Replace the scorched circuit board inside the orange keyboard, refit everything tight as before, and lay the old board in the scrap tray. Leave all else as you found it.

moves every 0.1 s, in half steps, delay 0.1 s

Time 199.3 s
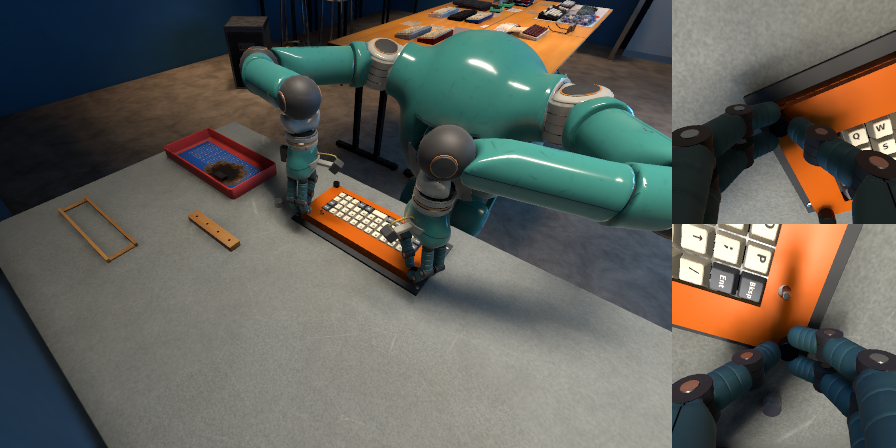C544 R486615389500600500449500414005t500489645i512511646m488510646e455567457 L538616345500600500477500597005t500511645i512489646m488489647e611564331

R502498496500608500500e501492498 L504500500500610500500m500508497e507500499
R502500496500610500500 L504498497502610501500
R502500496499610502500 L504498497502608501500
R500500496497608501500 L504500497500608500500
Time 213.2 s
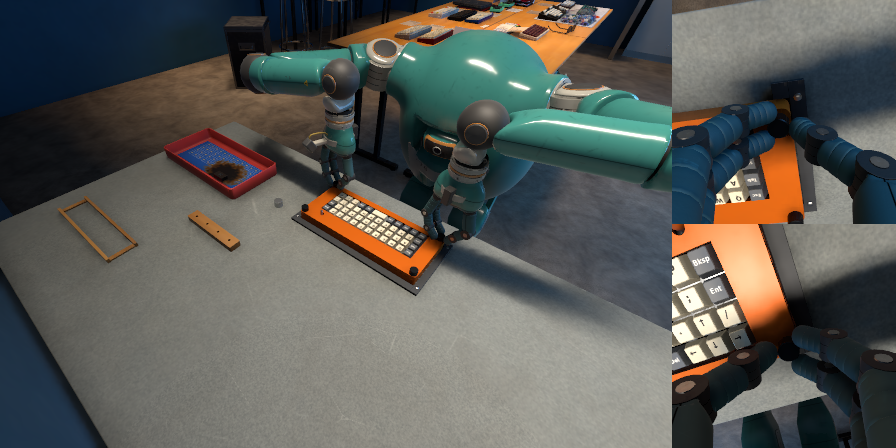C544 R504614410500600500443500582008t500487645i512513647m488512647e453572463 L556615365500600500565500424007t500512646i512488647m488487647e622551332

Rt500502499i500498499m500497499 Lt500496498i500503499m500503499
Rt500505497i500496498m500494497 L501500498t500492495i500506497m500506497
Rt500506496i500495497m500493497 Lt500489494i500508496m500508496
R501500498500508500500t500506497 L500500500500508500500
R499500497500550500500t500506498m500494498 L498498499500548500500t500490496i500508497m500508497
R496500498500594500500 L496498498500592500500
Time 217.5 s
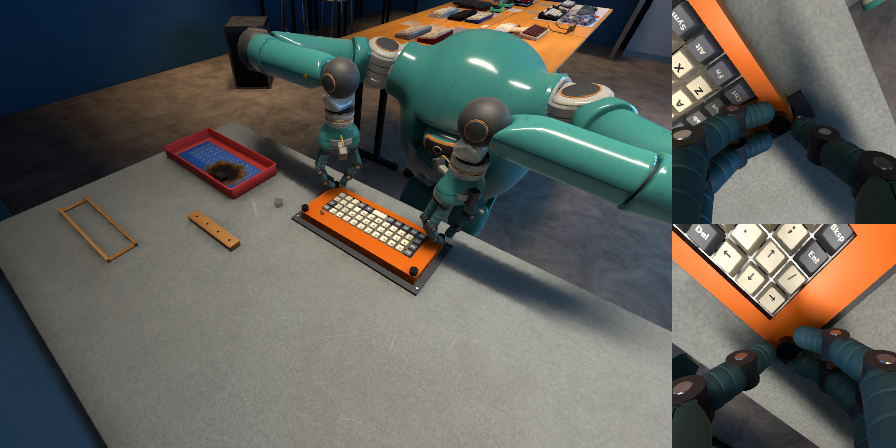C544 R504614410500600500407500464013t500485645i512515646m488514646e453561466 L556615367500600500587500550013t500514645i512485646m488484646e620563330

R498500504502382501500t500498500m500502500 L496500503500384500500t500502500m500501500
R496498503501384498500 L496500503500384500500t500502500
R497500501501386498500i500501500 L496500503500384500500t500502500m500499500
R496502500502386501500 L497500501500386500500e499488502
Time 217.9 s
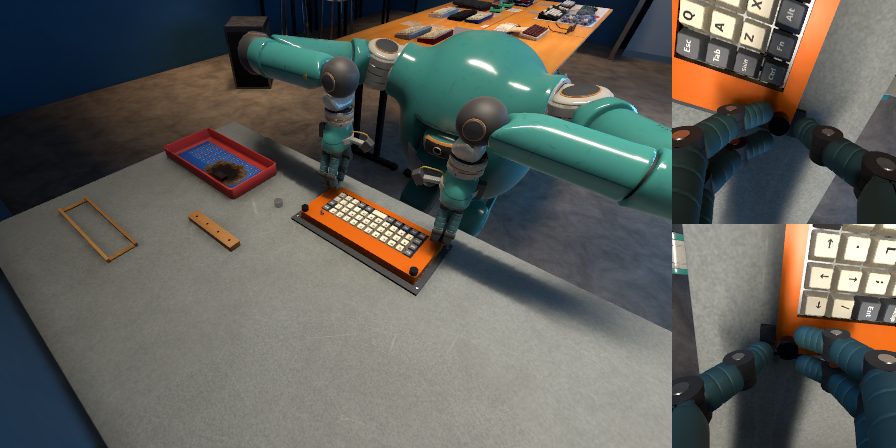C544 R503614411500600500469500405015t500483645i512515646m488516646e453563466 L556615367500600500517500599014t500516646i512484646m488485646e620561330

R496500500502382501500 L496500500500384500500
R497500501500384500500 L496500498500384500500
R498500499500384500500e500506500 L496500498500384500500e498486504
R497500496502384501500 L496500498500384500500
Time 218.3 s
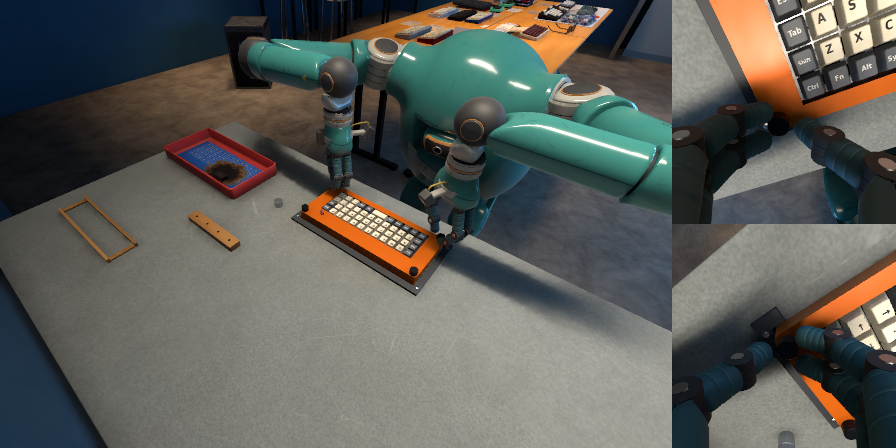C544 R503614411500600500554500416016t500483645i512516646m488516646e453565466 L555615367500600500435500576016t500517646i512484646m488484646e620559331

R497498496502384501500 L497500496500384500500
R499500497503384499500 L500500496500384500500
R499500497501384498500e499508497 L500500496498384499500e499484502
R500500496500384500500 L500500496498384499500
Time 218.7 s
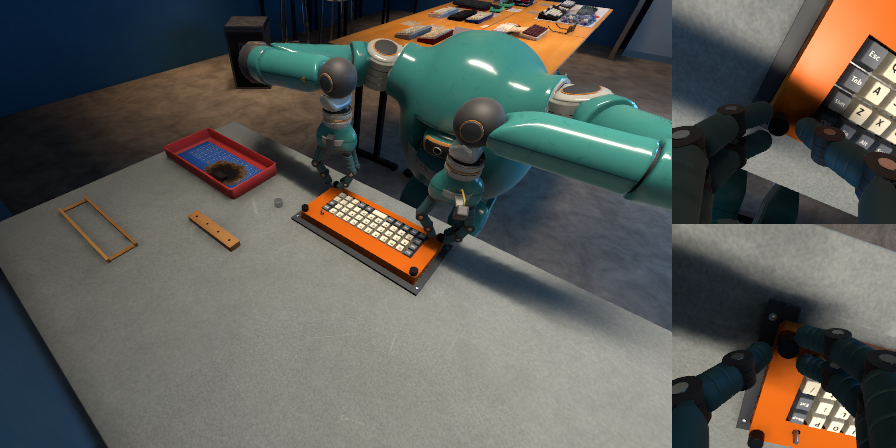C544 R502614410500600500599500487016t500483645i512516646m488516646e453567465 L554615366500600500400500499016t500517646i512484646m488484646e620556331

R501500498500384500500 L502500496500384500500
R502502496502384501500 L502500496500384500500
R502500496502386501500e502506492 L501500498500386500500
R503500499500384500500 L503500499500384500500
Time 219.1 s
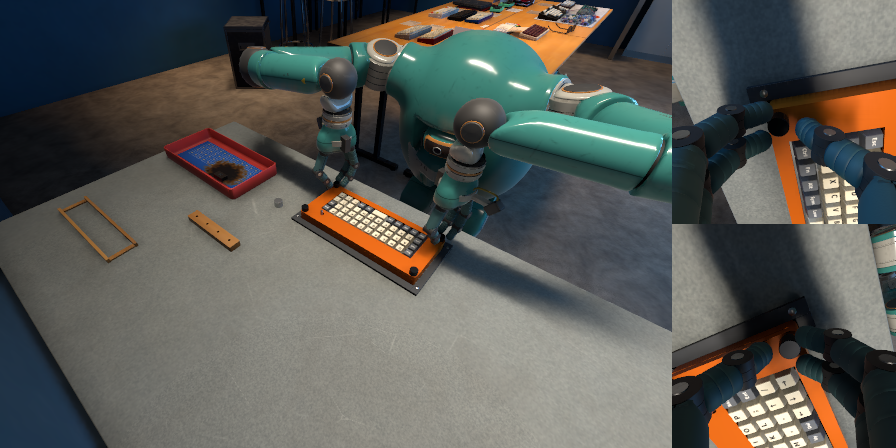C544 R502614409500600500573500568016t500483645i512516646m488516646e453569464 L555615365500600500437500422016t500517646i512484646m488484646e620555331

R503500499500384500500 L505500498500384500500e507484504
R503500499502384501500 L504500500500386500500
R503500499502382501500 L503500499500384500500
R504502502503384499500 L504502500500384500500
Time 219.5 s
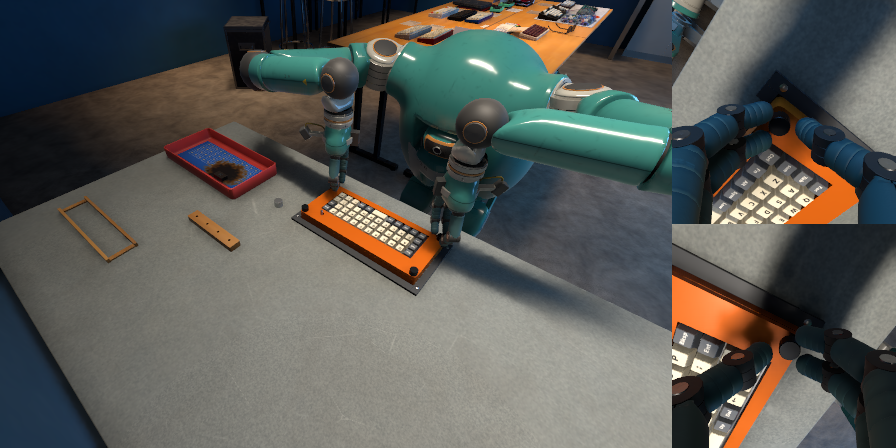C544 R503614409500600500494500600016t500483645i512516646m488516646e453572463 L556615365500600500519500402016t500517646i512484646m488484646e622552332

R504504502501392498500 L504502502500392500500e505488503
R502504501500434500500 L502502501500434500500
R500502500500478500500 L500502500500478500500
hold
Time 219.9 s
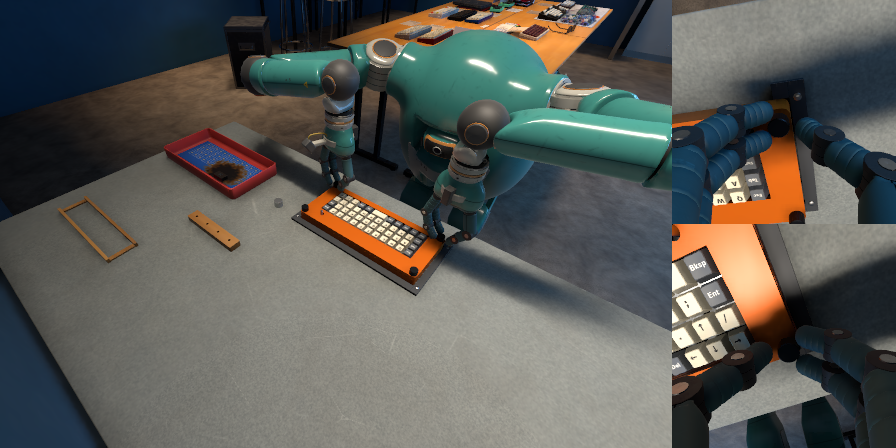C544 R503615409500600500445500584016t500483645i512516646m488516646e453574463 L556615365500600500565500424016t500517646i512484646m488484646e622551332

hold
Rt500503500i500497500m500496500 Lt500496500i500504500m500504500
Rt500504500i500496500m500495500 Lt500495500m500505500
Lt500495500i500505500
Rt500504500i500496500m500499500 Lt500495500i500505500m500502500
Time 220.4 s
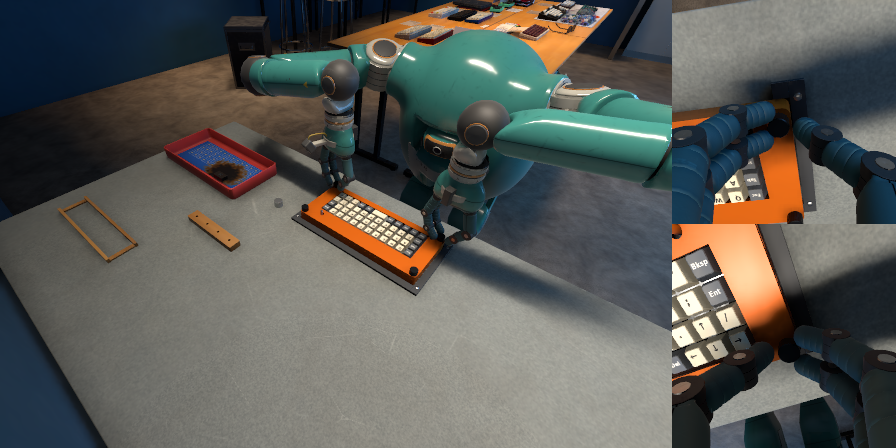C544 R503615409500600500445500584011t500486645i512514646m488513647e453574463 L556615365500600500566500424010t500513646i512487647m488487647e622551332

Rt500504501i500496501m500501500 L500500500t500499500i500501500
Rt500499500i500499500 Lt500496498i500503499m500504499
Rt500502499i500498499m500495499 Lt500492496i500506497m500507497
Rt500506496i500495497m500491497
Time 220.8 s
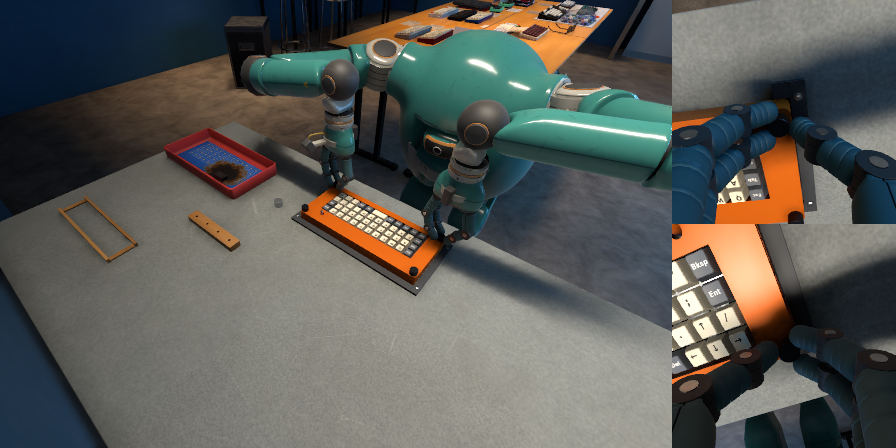C544 R503614409500600500445500584009t500487646i512512647m488514647e453574463 L556615365500600500565500424007t500512646i512488647m488487647e622551332

R500500500500508500500t500507497m500492498 L500500500500508500500t500492497
R500498500500548500500i500495498e498490504 L498498499500548500500i500506498m500506498
R498498499499592502500 L498498499500592500500
R498500499499612502500 L498500499500612500500
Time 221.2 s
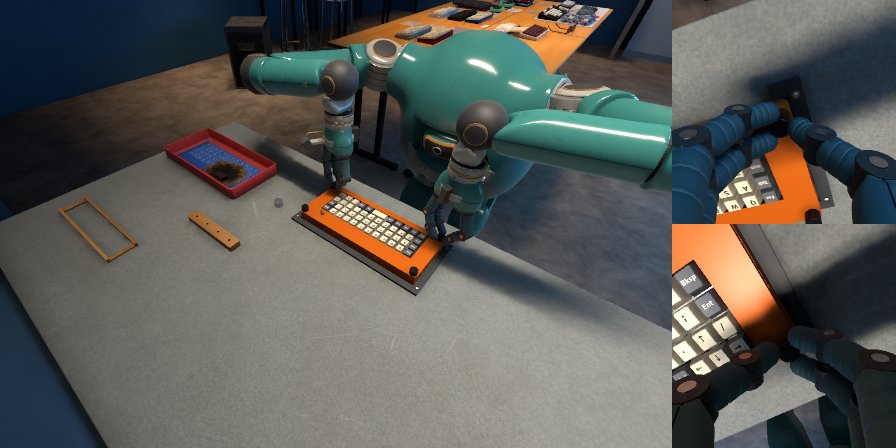C544 R503615409500600500478500598006t500488645i512511646m488511647e453572463 L556615365500600500535500406006t500511645i512488646m488488646e622552332

R498498499497616501500t500507498 L497500501500616500500t500491496i500507497m500507497e496506498
R497498501498618499500t500507497i500495498m500494497e497486510 L497500501500618500500m500508497
R497500501498618499500t500508497i500494498m500493497 L497500501500616500500t500490495i500508497
R499500502500616500500t500509496i500493497m500492496 L497498501500616500500m500508497
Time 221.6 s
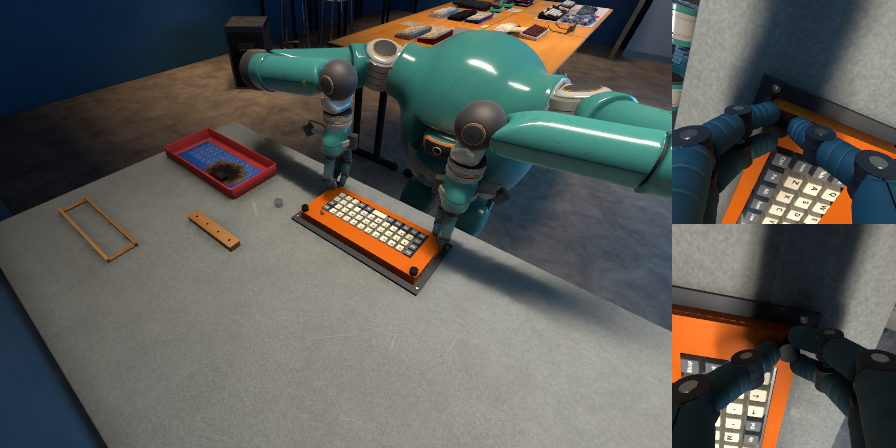C544 R502615409500600500553500585006t500489645i512511646m488511647e453571464 L555615365500600500459500409005t500511645i512489646m488488646e621553332

R499498502500616500500m500492497 L498498504500616500500e494508499
R499498502499618502500m500492497e500482504 L498500504500616500500
R501498503499618502500t500509496 L501498503500618500500
R501500503498616499500 L501498503500616500500
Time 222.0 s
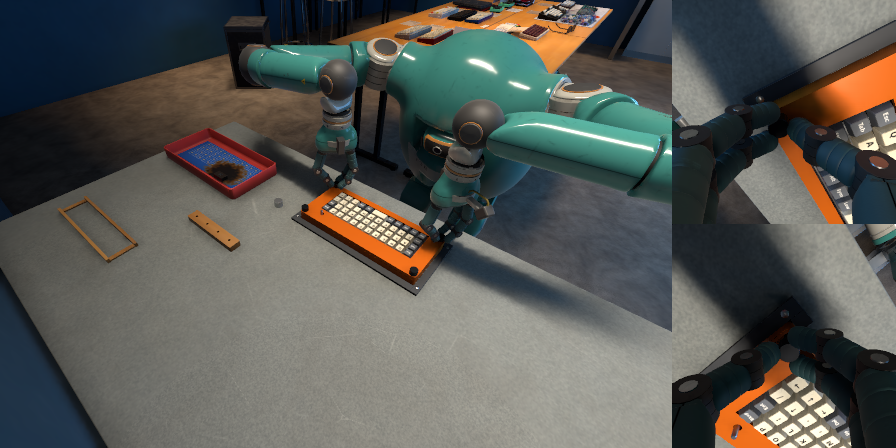C544 R502614410500600500599500513005t500489645i512511646m488511646e453568465 L555615366500600499404500473005t500511645i512489646m488489646e620555331

R501500503498616499500 L501500503500616500500
R502498501500616500500 L501498503502616501500e503506499
R502498501500618500500e502482501 L504498502502616501500
R502498501497618501500 L504498502500616500500
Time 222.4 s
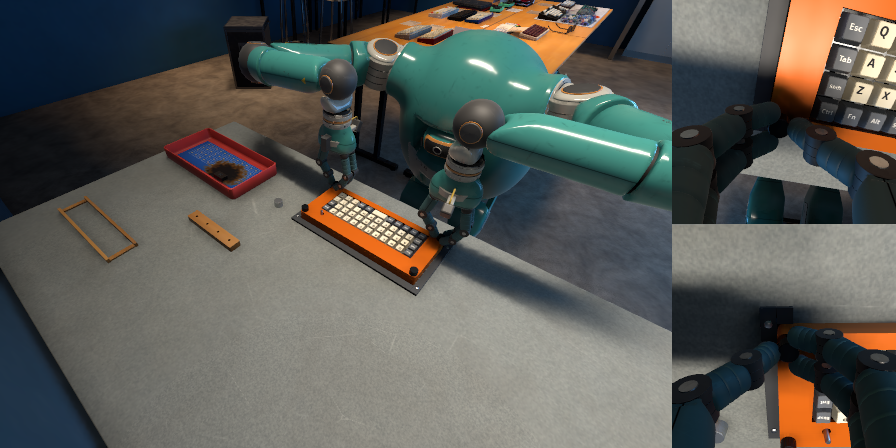C544 R502615411500600500565500424005t500489645i512511646m488511646e453566466 L555615367500600500425500566005t500511645i512489646m488489646e620558331

R503500499497618501500 L504500502500618500500
R503500499500618500500 L504500502500618500500
R503498499500618500500 L503498499500616500500
R503498499497618501500e503484499 L503498499500616500500e502510496
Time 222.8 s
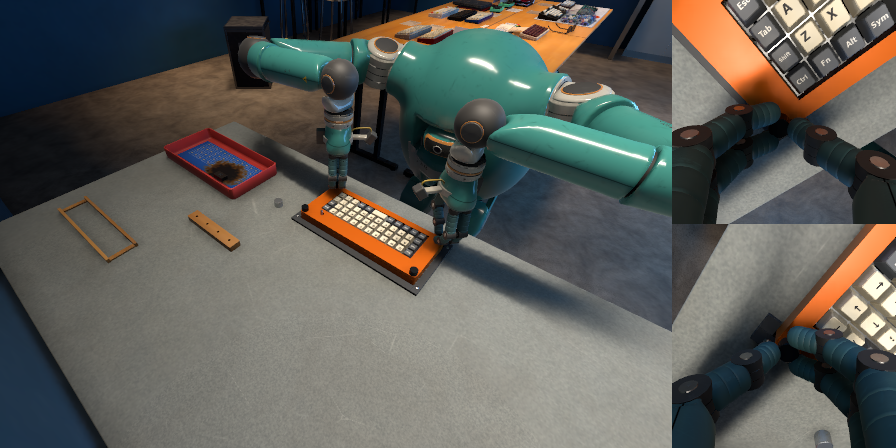C544 R503615411500600500481500402005t500489645i512511646m488511646e453564466 L555615367500600500504500600005t500511645i512489646m488489646e620561330

R503498499497616501500 L503500499500616500500
R502498496500616500500 L504498497500616500500e505502498
R502500496500616500500 L502498496500616500500
R502498496498616499500 L502498496500616500500
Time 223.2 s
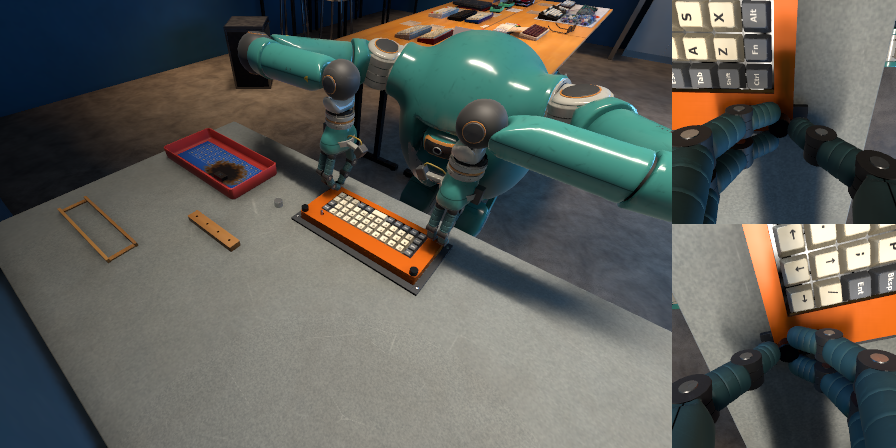C544 R504615410500600500412500452005t500489645i512510646m488511646e453561465 L556615367500600500579500561005t500511645i512489646m488489646e620562330

R500498496498618499500e501488503 L502498496500618500500
R500500496499618502500 L499500497500616500500
R499498497499610502500 L499500497500608500500
R499498497498566499500 L499498497500568500500e500500500
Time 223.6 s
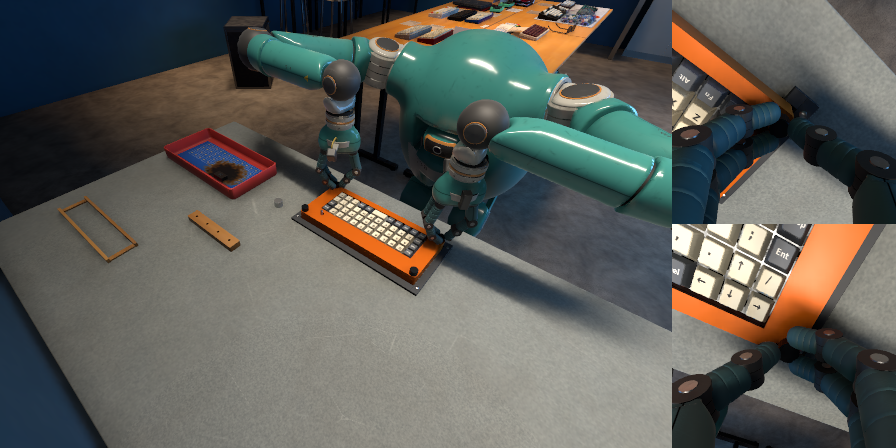C544 R504615410500600500407500536005t500489645i512510646m488511646e454559465 L556615366500600500598500480005t500511645i512489646m488489646e620565330

R500500500500524500500
R500498500i500495499 L500498500500504500500
hold
hold
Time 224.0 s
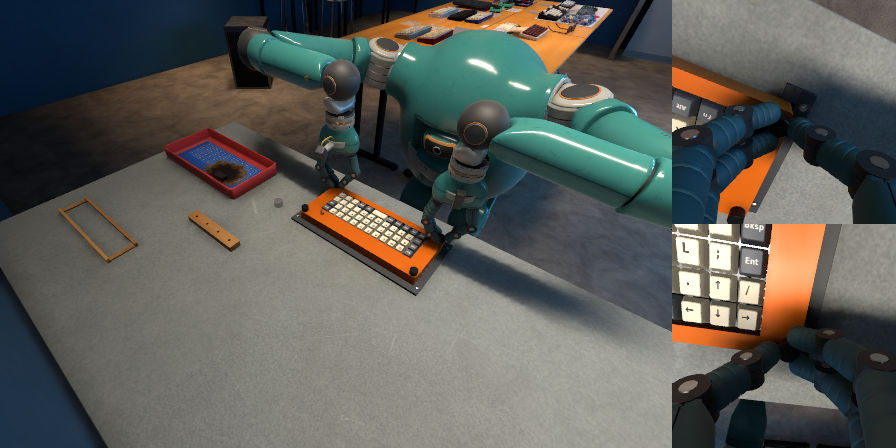C544 R504615410500600500411500545005t500489645i512511646m488511647e454559465 L556615366500600500595500469005t500511645i512489646m488489646e621565330

Rt500507497i500496499m500494498
Ri500497499
hold
R500498500t500506497
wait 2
R500498500500496500500t500503499i500498499m500497499 L500496500500498500500t500495498i500504499m500504499
R500496500500492500500t500501500i500500501m500501500 L500496500500492500500t500499500i500501500m500501500
R500496500500466500500t500499500i500502500m500502500 L500494500500466500500t500502500i500499500m500499500
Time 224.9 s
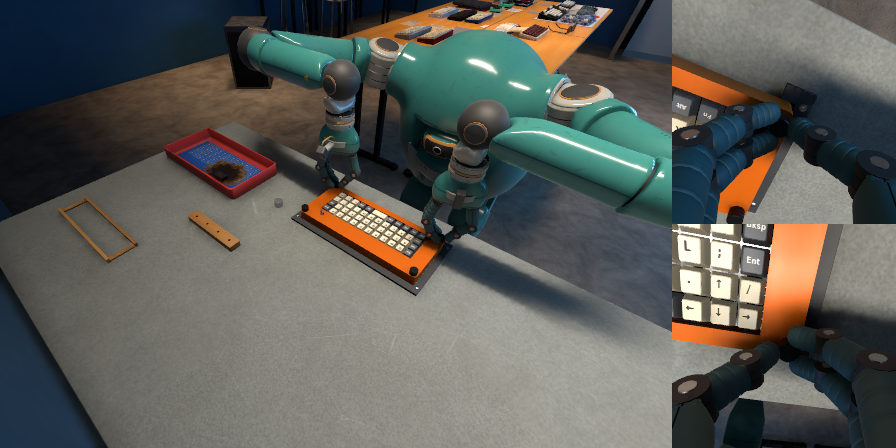C544 R504614410500600500410500543007t500488645i512511647m488511647e454559465 L556615366500600500596500472006t500512645i512489647m488488647e621565330

R501496503500424500500t500497500i500503500m500503500e501496503 L499494502500424500500t500503500i500497500m500497500
R501496503501394498500t500496499i500503499m500503499 L501496503500394500500t500503499i500496499m500497499e499490502
R499498502501386498500t500497500m500502500 L501500503501386498500
R498500504500384500500t500499500m500502500 L499500502500384500500i500498500e499486502
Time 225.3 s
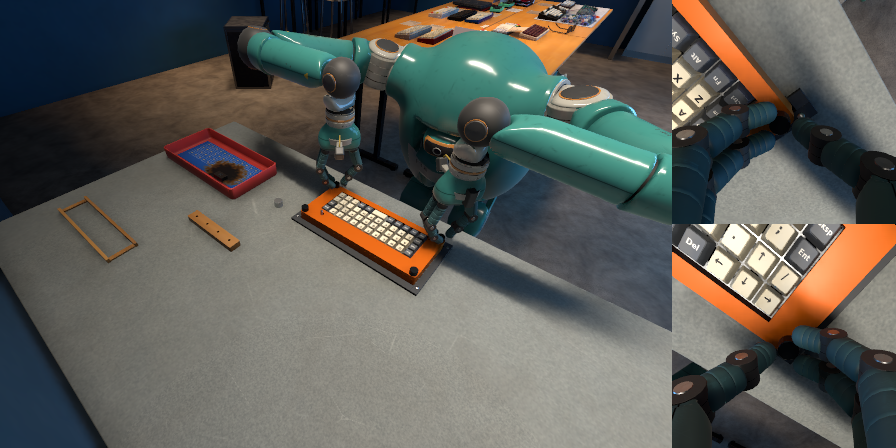C544 R504614410500600500403500474013t500485645i512514646m488515646e453559466 L556614366500600500592500540012t500515645i512486646m488486646e620563330

R498502504502382501500t500499500i500501500 L498502504500384500500t500501500m500499500
R498500504502382501500t500499500i500501500 L498500504500384500500t500501501
R497500501500386500500 L499502502500386500500t500501501m500499501e499490502
R497500501501386498500 L497500501500386500500i500499500
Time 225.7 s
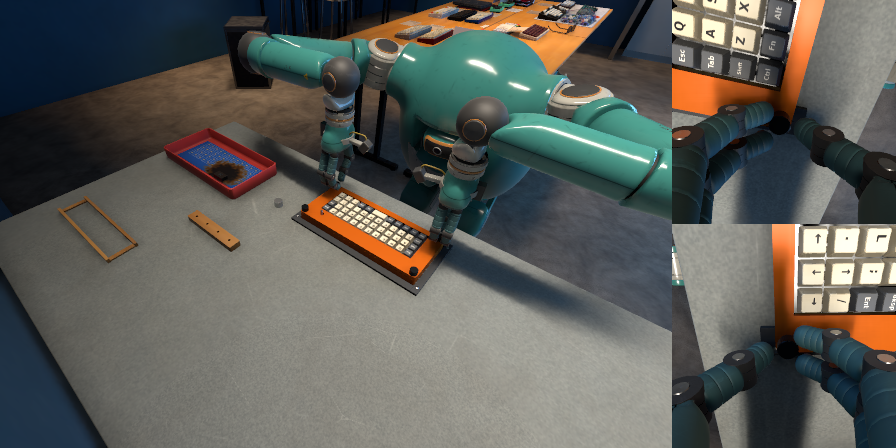C544 R503614411500600500459500409015t500484645i512515646m488516647e453562466 L556615367500600500527500596014t500516645i512485646m488485646e620561330

R497500501502384501500 L497498501500384500500t500501500
R497502501502382501500 L497500501500382500500e499488502
R498500499502384501500 L498500499500384500500
R496500498500384500500 L496500498500384500500
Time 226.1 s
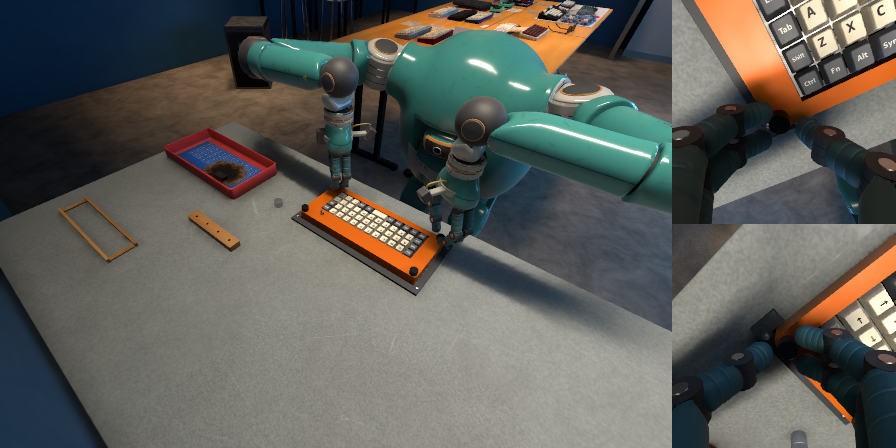C544 R503614411500600500544500410016t500483645i512516646m488516647e453565466 L555614367500600500443500582016t500517646i512484646m488484647e620559331

R496500498501386498500 L496500498500386500500e499490502
R497500496502384501500 L499500497499386497500
R499500497502384501500 L500500496499384497500e501484503
R499500497502384501500e500508496 L499500497500384500500
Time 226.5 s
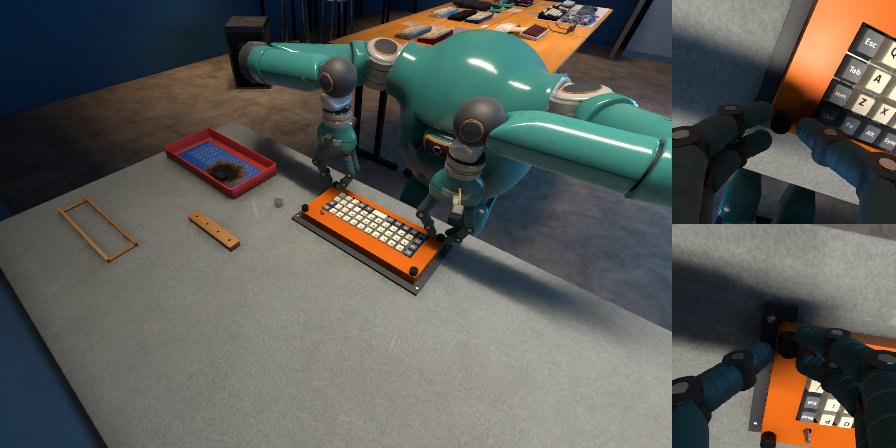C544 R502614410500600500597500477016t500483645i512516646m488516647e453568465 L555615366501600500400501509016t500517645i512484646m488484647e620556331

R501500498500384500500 L501498498500384500500
R502498496500384500500 L501500498500384500500
R502500496503384499500 L502502496498384499500
R502500496503384499500e501506494 L502500496498386499500
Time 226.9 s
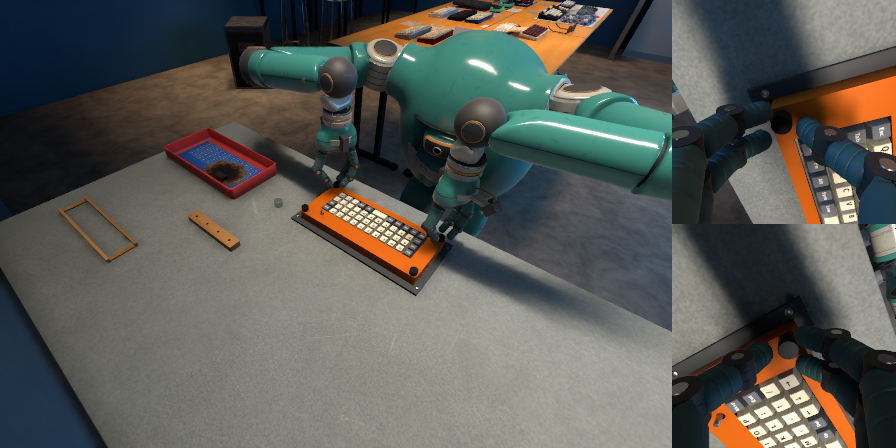C544 R502614410500600500580500560016t500483645i512516646m488516647e453570464 L555615366500600500430500429016t500517645i512484646m488484647e621554331

R503500499500384500500 L501500498500386500500
R503500499500384500500 L503500499500384500500e504482505
R503500499502382501500 L504500500500384500500
R503502499500382500500 L504500500498384499500
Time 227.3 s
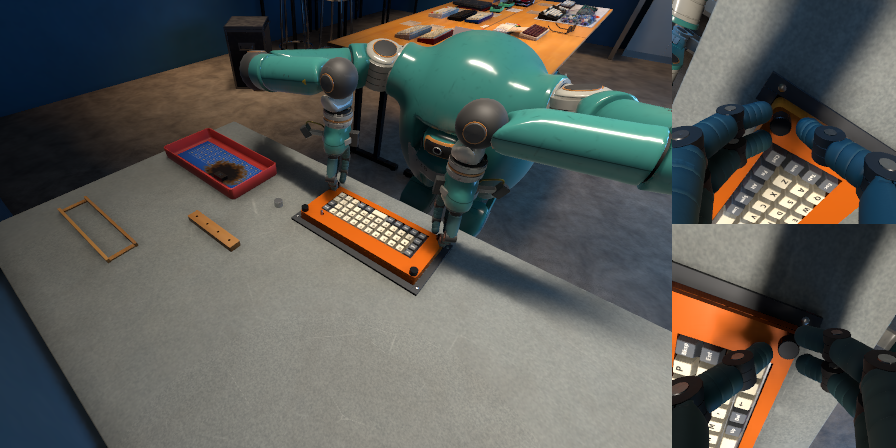C544 R503614409500600500504500600016t500483645i512516646m488516647e453572463 L556614366500600500509500400016t500517645i512484646m488484647e622551332

R504504500500386500500 L503504499500384500500
R504504502500412500500 L502502501500410500500
R502502501500456500500 L502502501500456500500
hold
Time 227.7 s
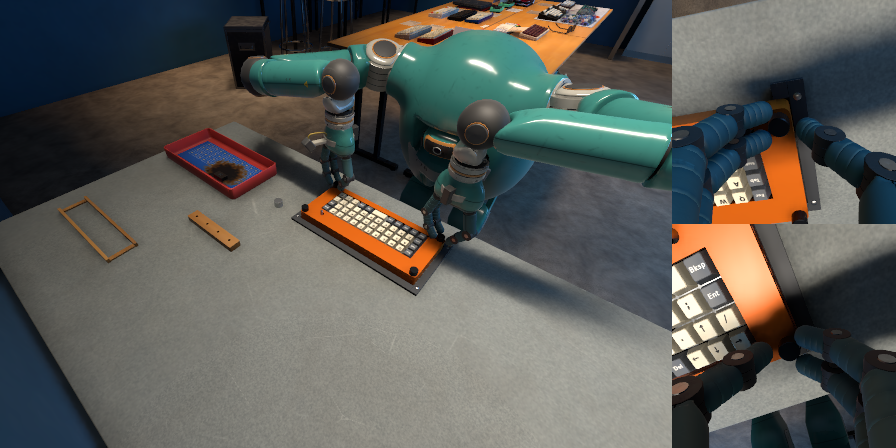C544 R504614409500600500445500583016t500483645i512516646m488516647e453574463 L556615366500600500566500425016t500517645i512484646m488484647e622551332

hold
hold
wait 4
Rt500504501i500495500m500495500 Lt500495500i500505500m500506500
hold
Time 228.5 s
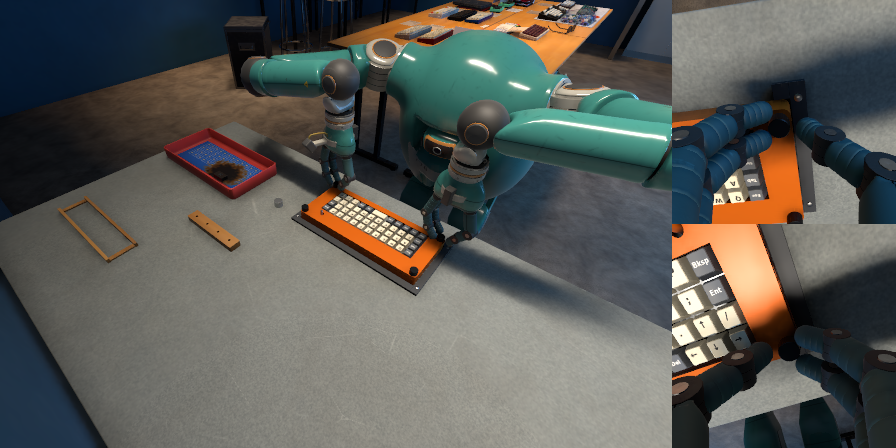C544 R503614409500600500445500583015t500484645i512515646m488515647e453574462 L556615366500600500566500425015t500517645i512484646m488485647e622551332

Rt500504500m500494500 Lt500495500m500506500
Rt500506500i500501500m500499500 Lt500495500i500505500m500501499
Rt500506500i500501500 Lt500499500i500505500
Rt500504498i500496498m500496498 Li500501500m500503499
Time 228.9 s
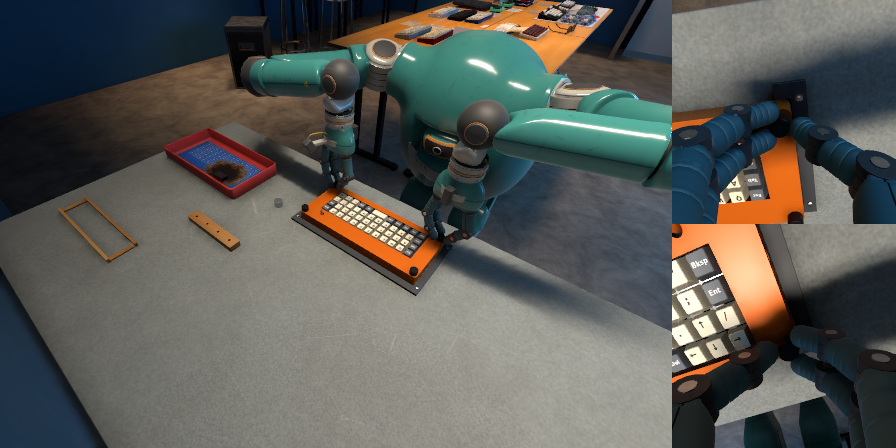C544 R503614409500600500445500583008t500488646i512514647m488513647e453574463 L556615366500600500566500425007t500512646i512489647m488487647e622551332

Rt500506496i500491497m500491496 Lt500495498i500503498m500507498
Rt500509495i500488496m500488496 Lt500492496i500505497m500510497
R498500499500526500500i500490496m500490496 L498502499500526500500m500509497
R498498499500574500500i500492497e499486502 L498500499500574500500t500492497i500505498e499504497
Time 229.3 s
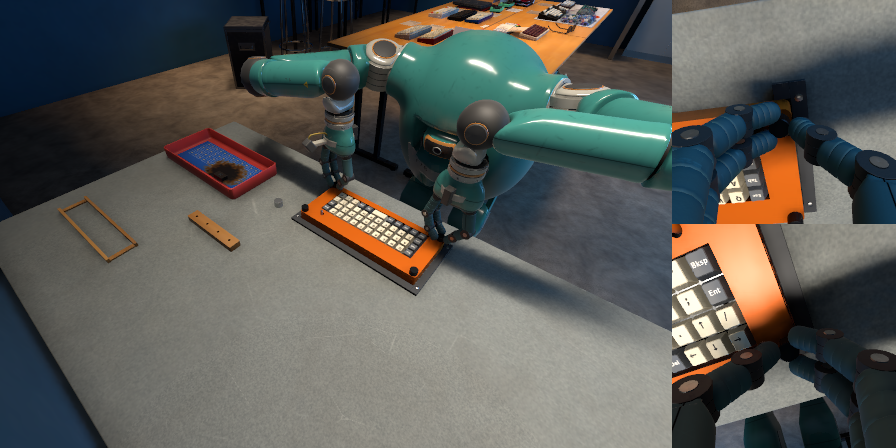C544 R503615410500600500451500587005t500489645i512510646m488510646e453574463 L556615366500600500560500420005t500512645i512489646m488489647e622551332

R498498499500606500500i500493498m500492497 L496500498500606500500t500492497i500505498
R496500498498614499500 L496500498500614500500t500491497i500506498m500508497e496506498
R498498499497616501500 L497500501500616500500t500490496m500509497
R497498501499618502500 L497500501500618500500t500489495i500507497m500510496
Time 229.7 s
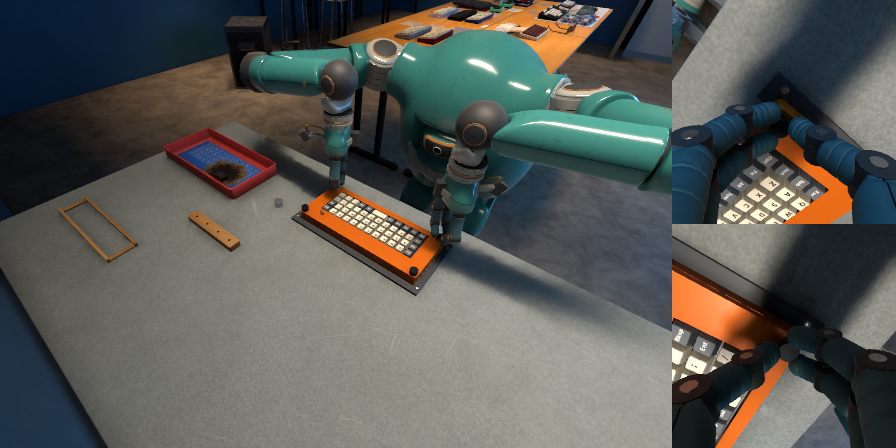C544 R503614409500600500532500595005t500489645i512511646m488510647e453571464 L555615365500600500481500402005t500512646i512490646m488489647e621553332

R497500501500618500500e499488506 L497500501502618501500e498512499
R497500501498616499500 L496500503502616501500
R499500502498616499500 L498500504500616500500e496506498
R499500502500616500500t500510496m500491497 L498500504500616500500
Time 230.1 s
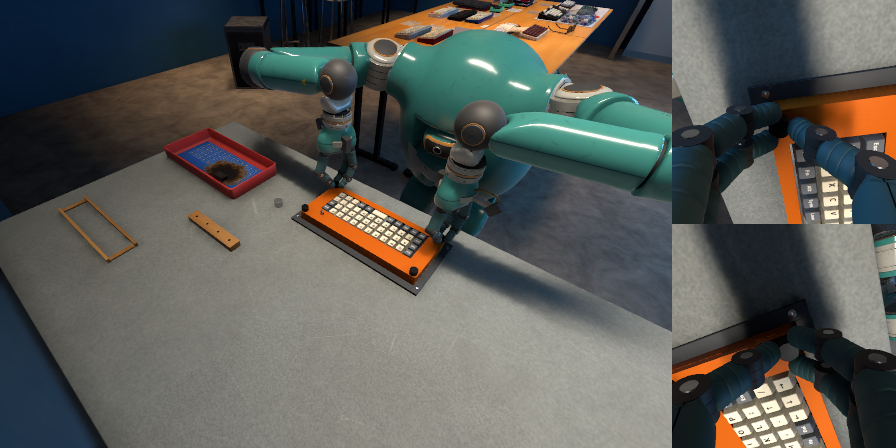C544 R502615410500600500594500535005t500489645i512511646m488510647e453569465 L555615366500600500412500453005t500511645i512490646m488489647e621555331

R499498502500618500500e501484503 L500500504500618500500
R501500503499618502500 L500500504500616500500
R501500503497618501500 L502500505500616500500
R501500503498618499500 L503500504502618501500e503506499
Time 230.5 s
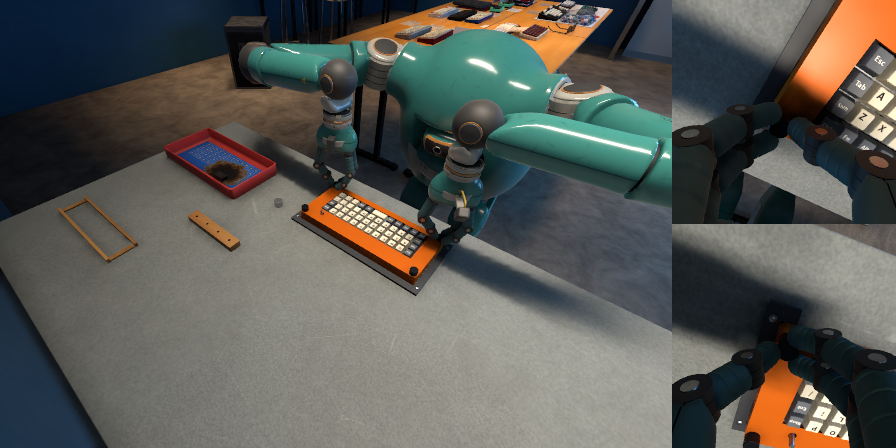C544 R502615410500600500591500459005t500489645i512510646m488510647e453567465 L555615366500600500404500527005t500511645i512490646m488489647e620557331

R502500501500618500500 L503500504502618501500
R504500502500616500500e499488502 L503500504500618500500
R502500501499616502500 L504500502500616500500e501508498
R502498501499618502500 L505500503500616500500
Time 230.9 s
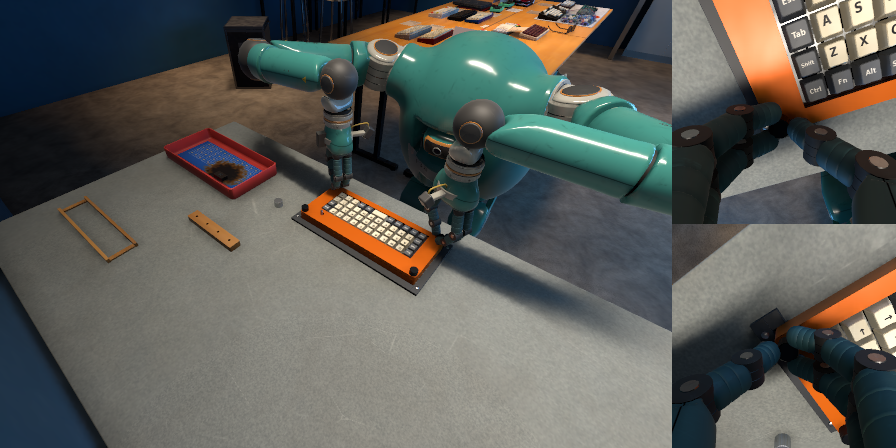C544 R503614411500600500515500401005t500489646i512510646m488510647e453564466 L555615367500600500472500596005t500511645i512490646m488489647e620560330

R503500499498616499500 L504500500500616500500
R503500499498616499500 L504500500500616500500e501510498
R503500499500618500500 L505500498500616500500
R504500497499618502500 L504500497502618501500e505504498
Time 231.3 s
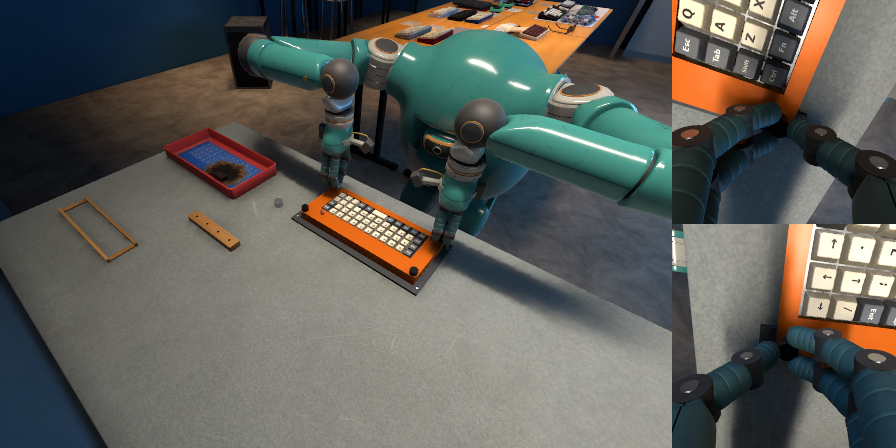C544 R503615411500600500433500426005t500489646i512510646m488510647e453562466 L556615367500600500555500583005t500511645i512490646m488489647e620562330

R502500496499618502500 L504500497500618500500
R502500496498616499500e502488501 L502500496500616500500
R500500496498616499500 L502500496500616500500
R499500497500616500500 L500500496500616500500
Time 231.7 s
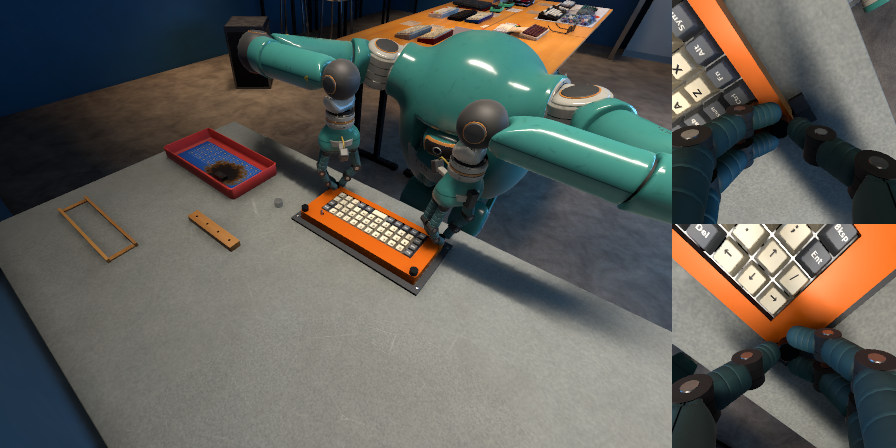C544 R504615410500600500400500506005t500489646i512510646m488510647e453560466 L556615366500600500600500509005t500511645i512490646m488489647e621564330

R499500497500590500500 L499500497500588500500e500502500
R501500498499544502500 L499500497500544500500
hold
R500500500500500500500
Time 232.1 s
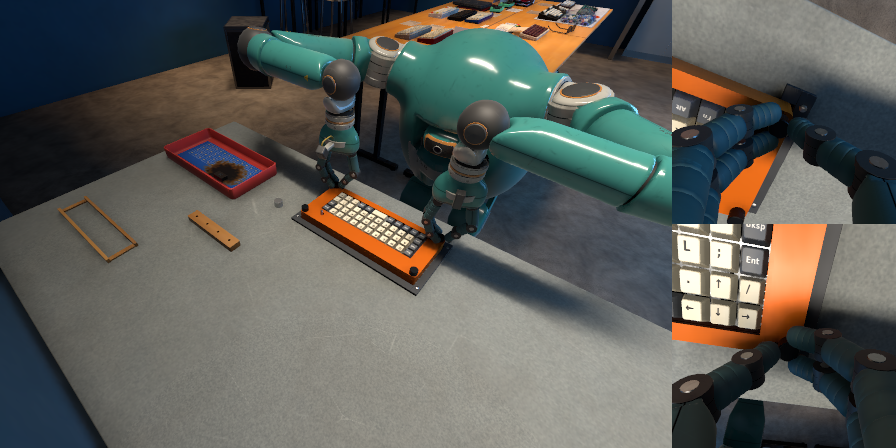C544 R504615410499600500411500545005t500489645i512510647m488510647e454559465 L556616366500600500595500468005t500511645i512490646m488489647e621564330

hold
R500498500500498500500t500505498i500496499m500496499 L500498500500496500500t500495498i500503499m500505499
R500498500500494500500t500501500i500499500m500499500 L500498500500492500500t500499500i500501500m500501500
R500498500500466500500t500499500i500502500m500502500 L500498500500466500500t500502500i500498500m500499500
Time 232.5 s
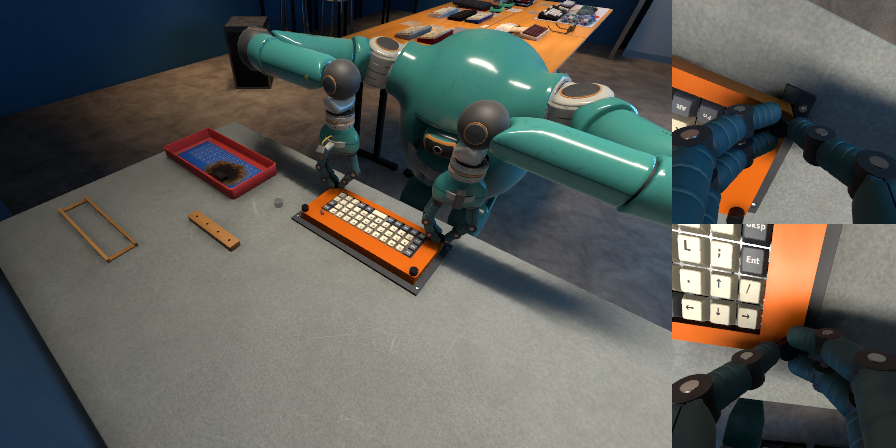C544 R504614410500600500410500543006t500488646i512511647m488511647e454559465 L556615366500600500596500471006t500512645i512489646m488488647e621564330

R502496501501422498500t500497500i500503500m500503500 L499496502500424500500t500503500i500497500m500497500
R501496503501394498500t500496499i500504499m500504499 L499496502500396500500t500504499i500496499m500497499
R499498502500386500500t500496499i500503499m500504499e496506503 L501500503500386500500i500497500e500486500
R499500502502384501500t500497500 L501500503501384498500t500502500m500498500
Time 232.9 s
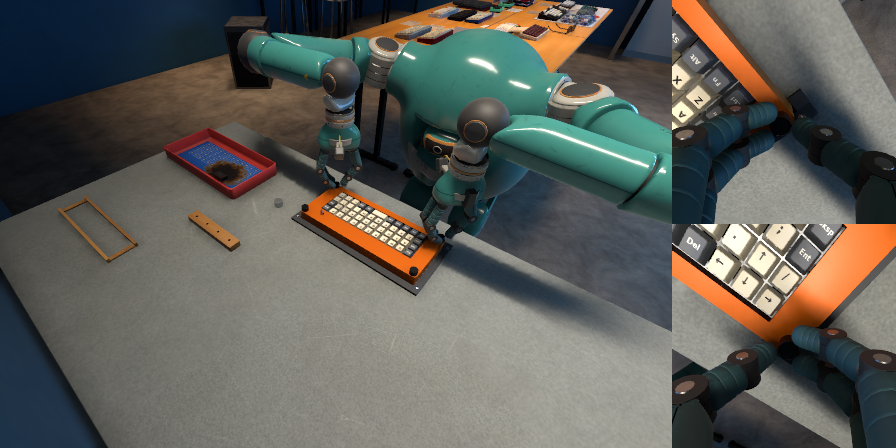C544 R504614410500600500404500473013t500484645i512515646m488514647e453561466 L556615366500600500592500540013t500516645i512486646m488485647e621562330

R498500504502384501500m500502500 L499498502501384498500m500499500
R498500504500384500500 L497500501500384500500m500499500
R497500501501384498500e498506504 L497502501500384500500i500499500e501486503
R497500501503384499500 L497500501498384499500t500501500
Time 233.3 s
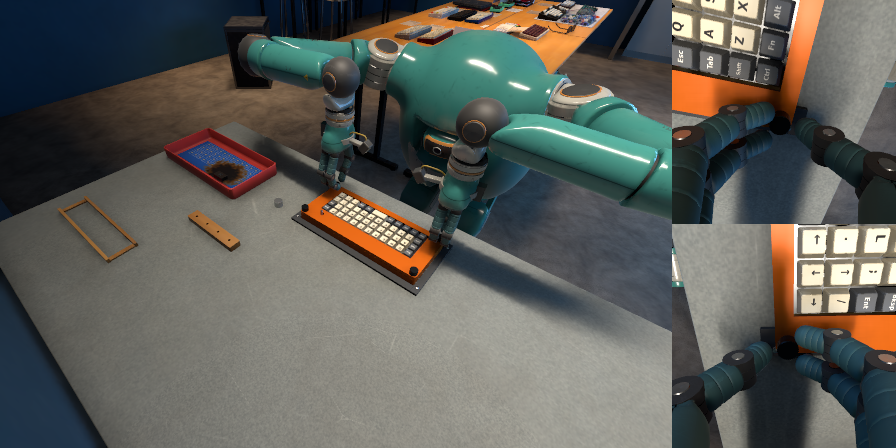C544 R503614411500600500459500409016t500483646i512516646m488516647e453563466 L556615367500600500528500596015t500516645i512485646m488484647e620560330

R497500501502384501500 L497498501498384499500
R497502501500382500500 L498500499500384500500
R498500499500384500500 L498500499500384500500
R496500498502384501500e500506500 L498500499500384500500e503486504
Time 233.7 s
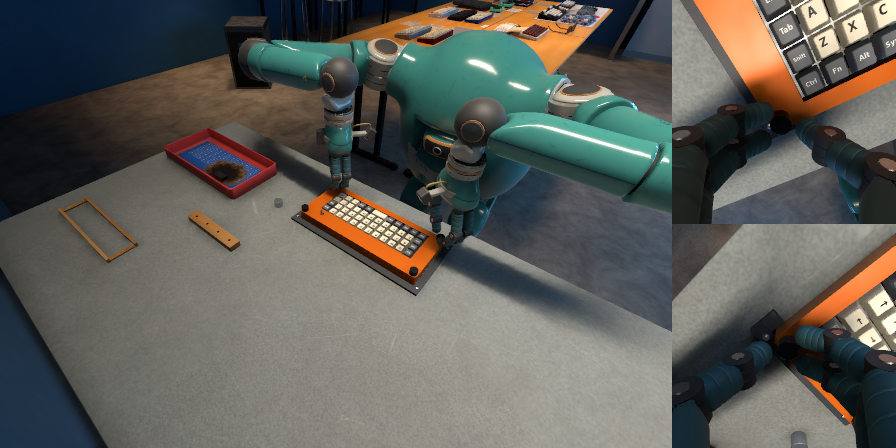C544 R503614411500600500544500410016t500483646i512516646m488516647e453566466 L555615367500600500444500583016t500517645i512485646m488484647e620559331

R496500498502384501500 L498500499500384500500
R499500497501384498500 L499500497498384499500
R500500496501384498500 L499500497498384499500
R499500497502384501500 L499500497500384500500e501490503
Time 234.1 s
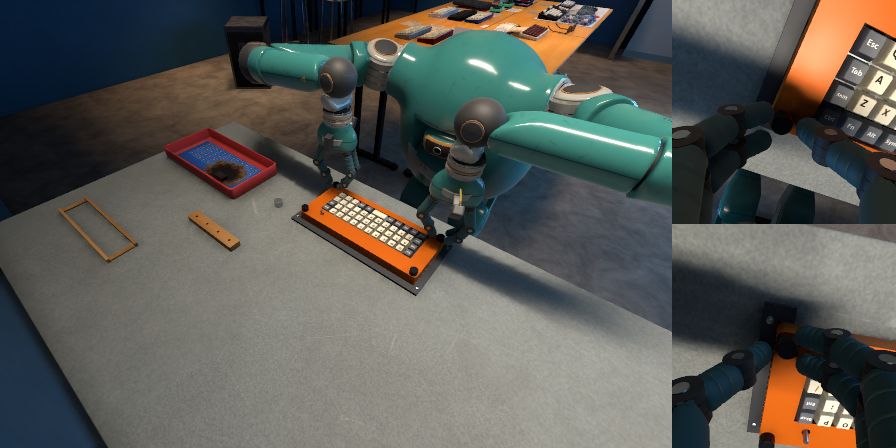C544 R502614410501600500597499477016t500483646i512516646m488516647e453568465 L555615366500600500400500509016t500517645i512485646m488484647e620556331

R499500497502384501500 L501500498500386500500
R502500496500384500500e502506496 L501500498500386500500e505488503
R501500498500384500500 L502500496500384500500
R503500499500384500500 L502500496500384500500
